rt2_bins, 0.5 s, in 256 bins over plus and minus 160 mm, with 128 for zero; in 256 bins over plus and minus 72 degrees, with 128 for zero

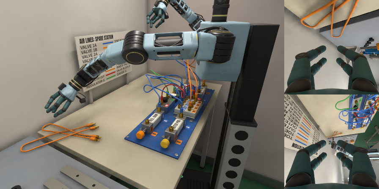R 398 -230 462, 32 56 -77, -87 50 0, 26, tips 19 -21 131, 19 21 131, -19 21 131, -19 -21 131. L 722 337 129, 51 61 -61, -77 64 0, 26, tips 18 21 131, 19 -21 131, -19 -21 131, -19 21 131. Base. Camera 154 879 495, 25 -88 -40, -96 -27 -2

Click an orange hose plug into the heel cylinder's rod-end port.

0 128 128 128 128 128 128 195 128 128 128 128 128 128 128 128 128 128 128 128 123 123 143 128 128 128 195 128 128 128 128 128 128 128 128 128 128 128 128 128 128 128
